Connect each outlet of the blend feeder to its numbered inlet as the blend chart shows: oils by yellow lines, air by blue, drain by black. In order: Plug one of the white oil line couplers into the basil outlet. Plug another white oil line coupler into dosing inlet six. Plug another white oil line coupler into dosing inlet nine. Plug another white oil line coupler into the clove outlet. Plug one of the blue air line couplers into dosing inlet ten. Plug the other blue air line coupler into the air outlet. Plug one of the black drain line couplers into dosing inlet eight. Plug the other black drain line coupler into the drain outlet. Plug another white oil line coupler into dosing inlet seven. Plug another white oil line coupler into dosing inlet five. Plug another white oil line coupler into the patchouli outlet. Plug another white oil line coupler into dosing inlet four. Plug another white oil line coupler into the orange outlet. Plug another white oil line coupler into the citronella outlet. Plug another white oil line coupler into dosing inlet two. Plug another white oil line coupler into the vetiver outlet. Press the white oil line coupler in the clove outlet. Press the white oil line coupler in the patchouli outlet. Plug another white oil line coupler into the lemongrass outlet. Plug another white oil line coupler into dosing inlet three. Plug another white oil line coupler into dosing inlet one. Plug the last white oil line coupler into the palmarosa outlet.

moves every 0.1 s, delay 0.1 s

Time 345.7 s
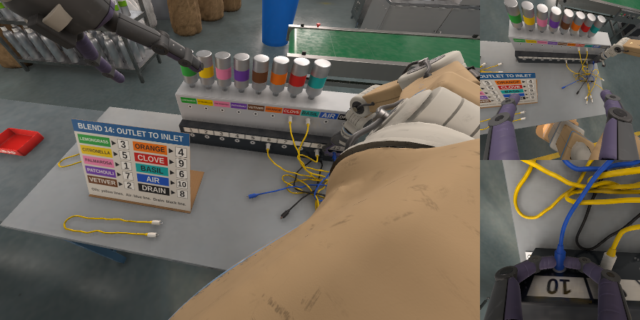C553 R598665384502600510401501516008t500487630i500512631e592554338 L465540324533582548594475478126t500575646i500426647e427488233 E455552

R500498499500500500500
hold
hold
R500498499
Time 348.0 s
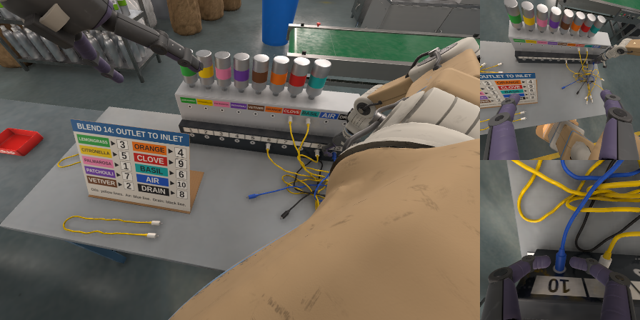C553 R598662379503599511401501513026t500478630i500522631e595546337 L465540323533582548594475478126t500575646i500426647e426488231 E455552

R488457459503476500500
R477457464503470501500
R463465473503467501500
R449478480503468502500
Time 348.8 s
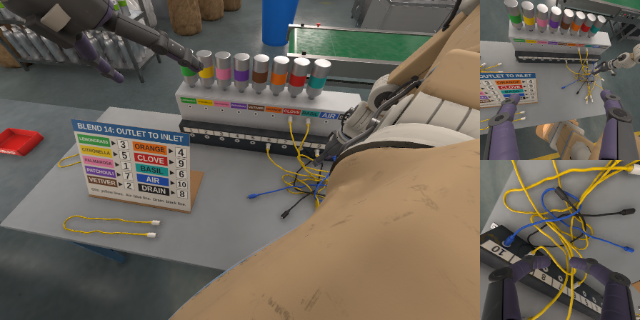C553 R568641357490598518418502443026t500478630i500521631e593519336 L465540324533582548594475478126t500575646i500426647e427488232 E455552

R436499483502473503500
R436498483502473503500
R436499483502473503500
R438501484501472503500
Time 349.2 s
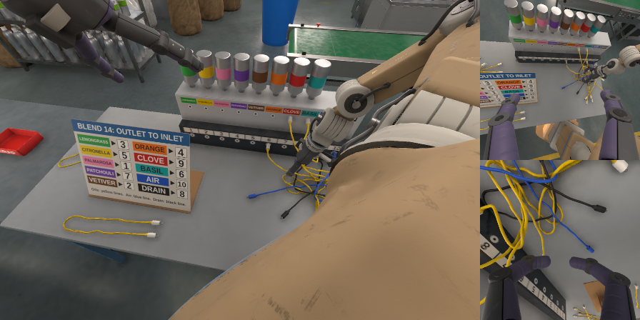C553 R541641350480597514447501415026t500478630i500521631e594532338 L465540324533582548594475478126t500575646i500426647e427488232 E455552

R439504485501471503500
R449518488501470503500e476567500
R461536490501469503500
R479551494500471503500
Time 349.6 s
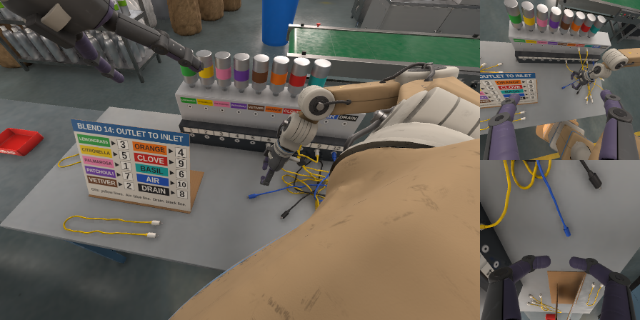C553 R516645345471595505486501401026t500478630i500521631e588562339 L465540324533582548594475478126t500575646i500426647e427488232 E455552

R493558497500475503500
R502544498500484502500
R504518499501494501500
hold
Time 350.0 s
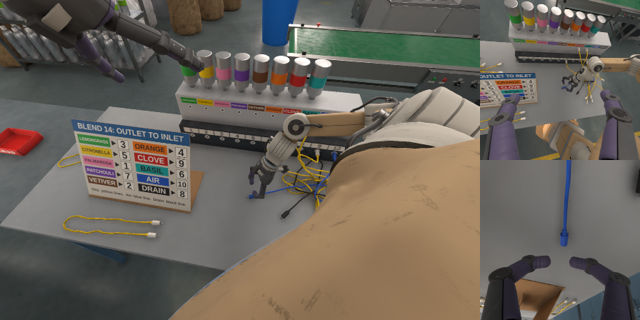C553 R510665343467594493521500402026t500478630i500521631e581576335 L465540324533582548594475478126t500575646i500426647e427488232 E455552

hold
hold
hold
hold
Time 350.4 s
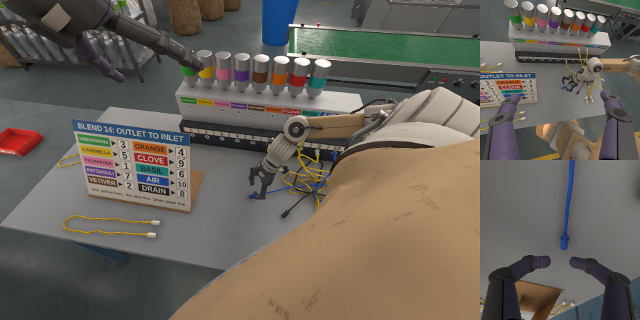C553 R511666343467594494522501402026t500478630i500521631e582576335 L465540324533581548594475478126t500575646i500426647e427488232 E455552

R501500499
hold
hold
hold
R499515493499500500500
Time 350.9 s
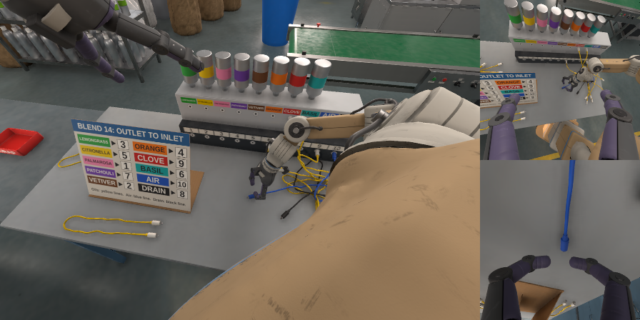C553 R511667343467594494522501402026t500478630i500521631e582577335 L465540324533582548594475478126t500575646i500426647e427488232 E455552

R499530488
R500529490
R500516496
R500509498
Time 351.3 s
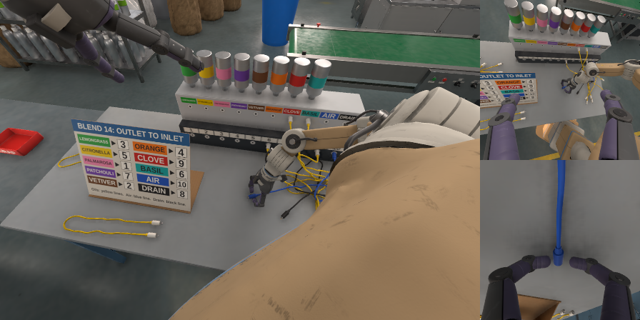C553 R511677341467594492522500402026t500478630i500521631e580582332 L465540324533581548594475478126t500575646i500426647e427488232 E455552

R500504498
hold
hold
Rt500504500i500496500
hold
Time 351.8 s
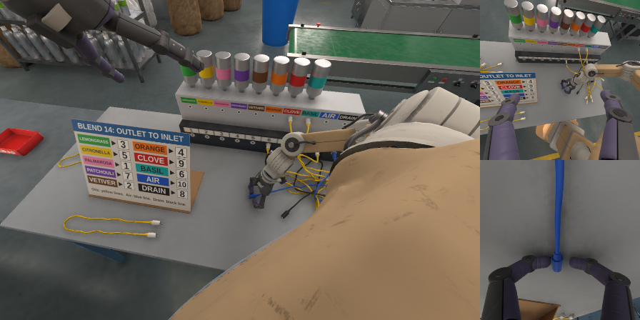C553 R511679340467594493522500402026t500479630i500521630e579583332 L465540324533581548594475478126t500575646i500426647e427488232 E455552

Ri500496500
R500499499t500503501i500496501
Ri500496501
Rt500503501i500496501
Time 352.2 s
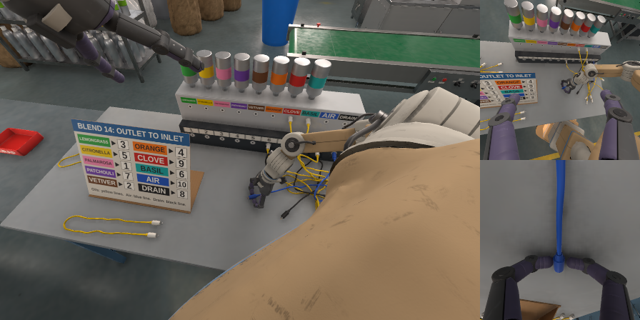C553 R511679340467594493522500402017t500483630i500517630e579583331 L465540324533582548594475478126t500575646i500426647e427488232 E455552

Rt500503500i500495500
Rt500502498i500495497
Rt500509494i500484490
Rt500515489i500475481
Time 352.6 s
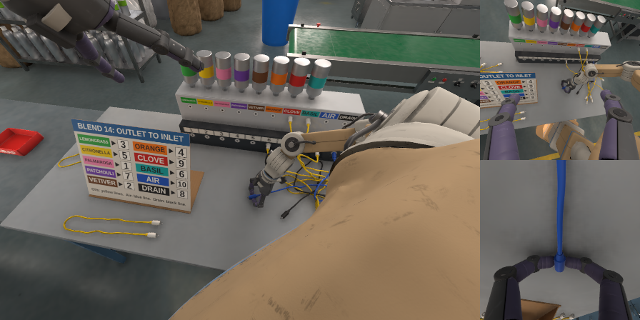C553 R511679341467594493522500402012t500485630i500514631e579583332 L465540324533581548594475478126t500575646i500426647e427488232 E455552

Rt500516489
Rt500513493i500480488
Rt500509496i500485493
Rt500507497i500488495
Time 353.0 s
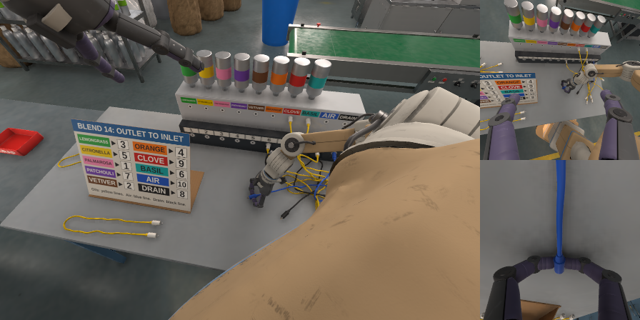C553 R511679340467594493522500402009t500486628i500512628e579584331 L465540324533582548594475478126t500575646i500426647e427488232 E455552

hold
hold
hold
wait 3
R501474499500504500500
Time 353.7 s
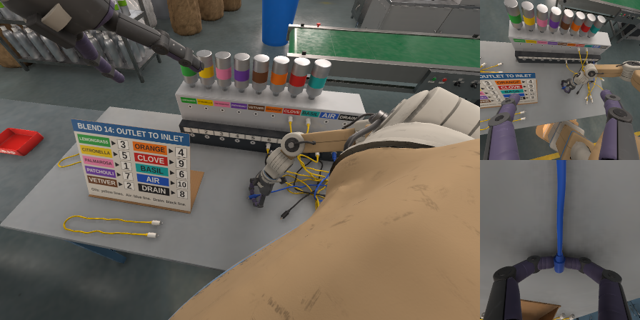C553 R511679340467594493522500402010t500486629i500512630e579583331 L465540324533581548594475478126t500575646i500426647e427488232 E455552

R503451499500509501500
R513445500500518501500t500509495i500486492
R523452501499527501500t500511494i500483490
R535459503499531501500t500513492i500480487
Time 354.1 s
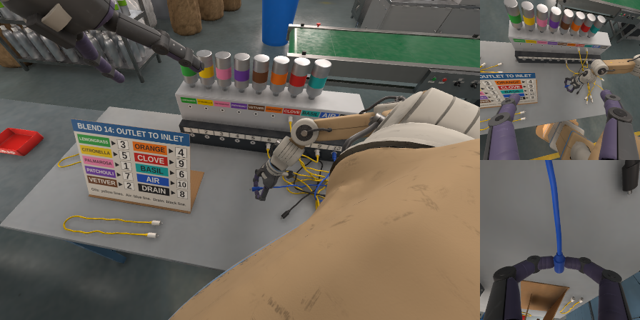C553 R514662341465594500503501400010t500486629i500512630e586574334 L465540324533581548594475478126t500575646i500426647e427488232 E455552

R543465505500532501500t500514491i500478485
R547467505500531501500t500516490i500475483
R547469506500531501500t500517488i500473480
R547471511500531501500t500517489e481430512
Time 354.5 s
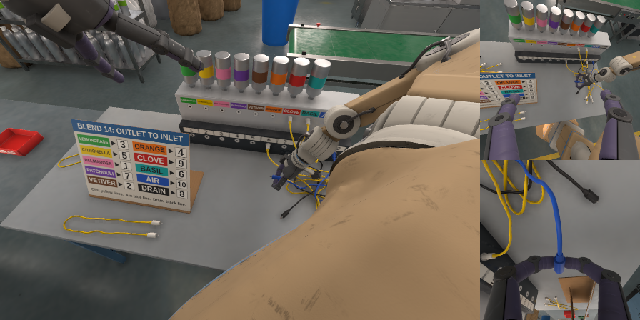C553 R532647344468594515459500409009t500486629i500512629e594546338 L465540324533582548594475478126t500575646i500426647e427488232 E455552

R546474518500532501500
R547476526501532501500i500474481
R546479530501531501500
R545480532501531500500
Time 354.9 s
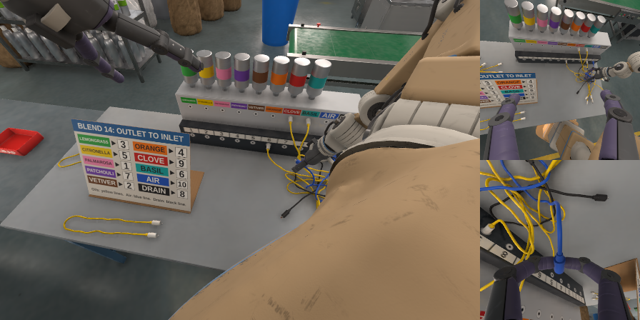C553 R551637353477593528423500436008t500486629i500512629e588520340 L465540324533581548594475478126t500575646i500426647e427488232 E455552

R544481534501532500500
R542483533501532500500
R541484535501532500500
R534492537501531500500e493497503
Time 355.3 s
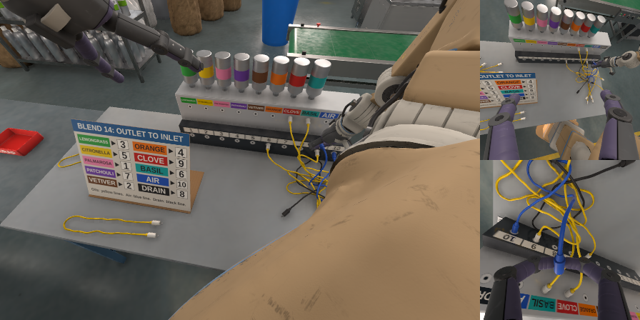C553 R570630368491593536402499478008t500486628i500511629e585510338 L465540324533581548594475478126t500575646i500426647e427488232 E455552

R527501540501530499500
R519511544501522499500
R513516545501513499500
R507511529
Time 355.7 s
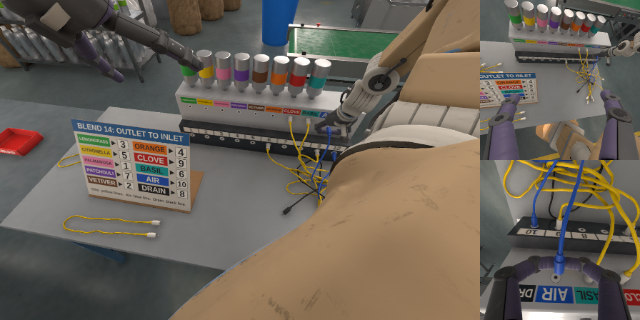C553 R580633386505593538401499514008t500486628i500511629e584513340 L465540324533581548594475478126t500575646i500426647e427488232 E455552

R503503510500502500500
Rt500516490i500476482
Rt500512493i500480487
Rt500509496i500485492
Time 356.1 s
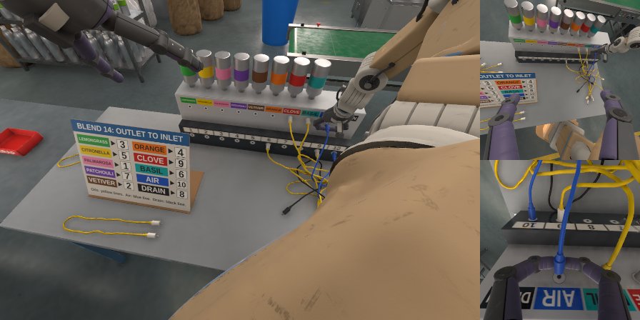C553 R582635392506593537401499517008t500486629i500511629e585519342 L465540323533581548594475478126t500575646i500426647e427488231 E455552

Rt500507497i500488494
hold
Rt500508495
hold
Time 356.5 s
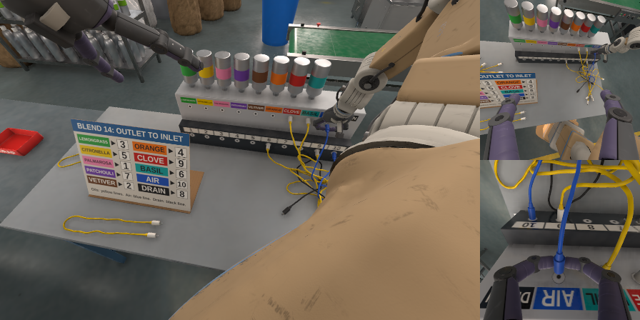C553 R582635392506593537401500517009t500485630i500512630e585519341 L465540324533582548594475478126t500575646i500426647e427488232 E455552

hold
hold
hold
hold
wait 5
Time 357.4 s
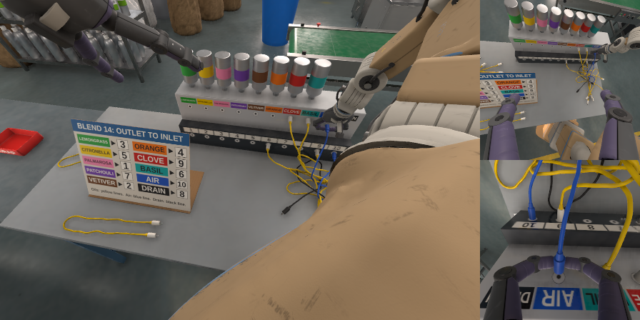C553 R582635392506593537401500517009t500486630i500512630e585519342 L465540323533581548594475478126t500575646i500426647e427488232 E455552

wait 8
R500497500499500500500
R501496504495499501500
R502496507494499501500
R502497507
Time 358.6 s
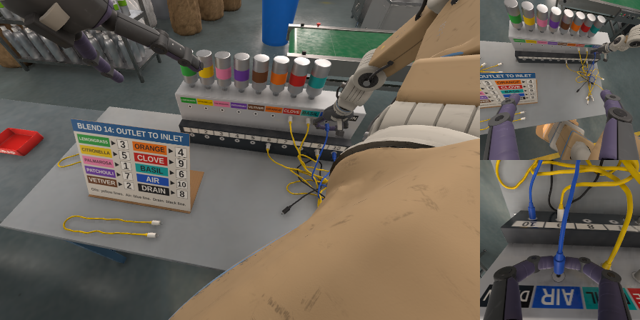C553 R582635393505594533401499516009t500486629i500512630e585519342 L465540324533581548594475478126t500575646i500426647e427488232 E455552

R501498506499500500500
R501497505
R501497505
R502496507t500510494i500484490
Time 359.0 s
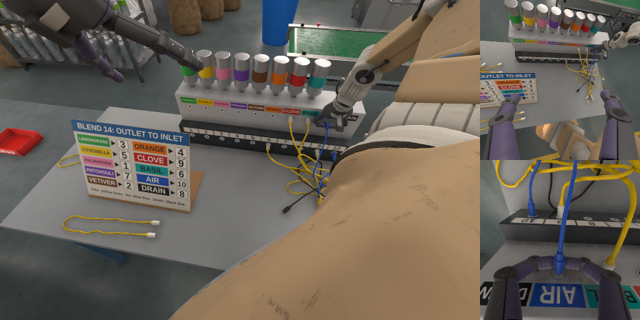C553 R582635395505595531401500516009t500486629i500512630e585521343 L465540323533581548594475478126t500575646i500426647e427488232 E455552

R502496509t500512493i500481488
R502496511t500514491i500479485
R502496511t500515490i500477484
R501496511t500517489i500475482
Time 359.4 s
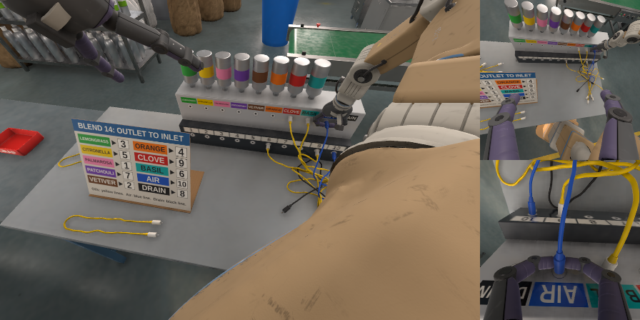C553 R583635398505595531401500516009t500486629i500512629e585522344 L465540324533581548594475478126t500575646i500426647e427488233 E455552

R501496506t500517488i500474480
R500495502t500517489i500474481
R500495500
hold
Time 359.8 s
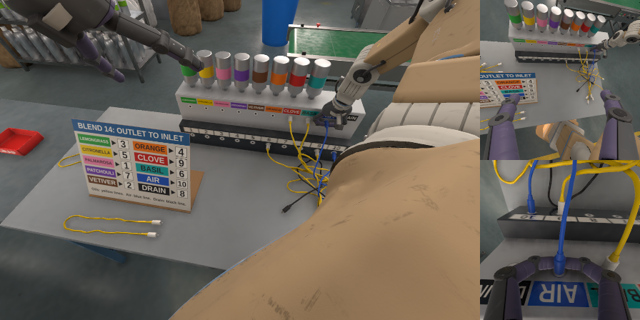C553 R583635398505595531401500516008t500487628i500512629e585523344 L465540324533582548594475478126t500575646i500426647e427488233 E455552

hold
hold
R500497498500500500500
hold
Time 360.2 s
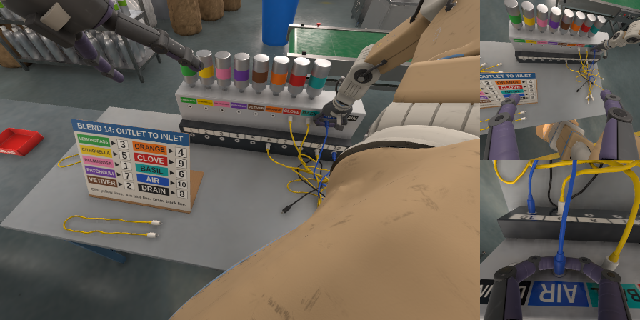C553 R583635397505595531401500516008t500487628i500512629e585522343 L465540324533581548594475478126t500575646i500426647e427488232 E455552

hold
R500497498
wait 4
Rt500513492i500479487
Rt500505497i500492496
Rt500499500i500500501
R500498498t500497500i500502500
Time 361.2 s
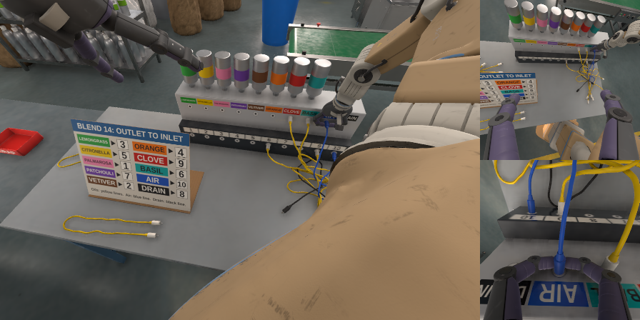C553 R583635397505595531401500516010t500486629i500512629e585522343 L465540323533581548594475478126t500575646i500426647e427488232 E455552

Rt500495500i500504500
Rt500493500i500508500
Ri500509500
Rt500497501i500505501
